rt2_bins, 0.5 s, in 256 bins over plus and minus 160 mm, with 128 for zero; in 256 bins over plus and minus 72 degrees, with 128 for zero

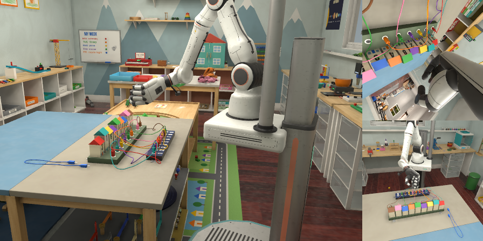R 660 19 1020, 99 7 -8, -10 86 -50, 9, tips 24 45 154, 25 89 157, 8 61 106, -14 57 93, -30 55 84. Base. Camera -274 1303 1338, 43 -86 -28, -89 -45 2

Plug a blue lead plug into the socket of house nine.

0 134 162 153 86 104 165 239 128 128 128 128 128 128 128 128 128 128 128 128 128 128 128 128 128 128
